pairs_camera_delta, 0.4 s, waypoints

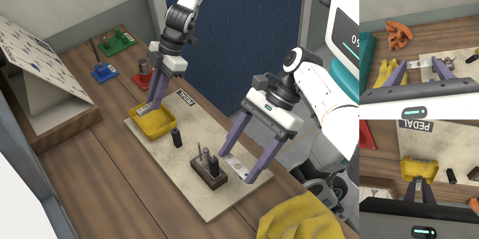R -77 -49 1125, -30 82 49, 54 57 -62, 18. L 130 102 869, -47 82 33, -56 -56 61, 82. Camera 876, -14 -67 -73

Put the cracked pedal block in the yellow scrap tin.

R: position x=-1 y=+2 z=+5 rotation rx=-1.0 ry=-2.2 rz=+0.2 grip=-18 | L: position x=+0 y=+0 z=+0 rotation rx=+0.0 ry=+0.0 rz=+0.0 grip=-10
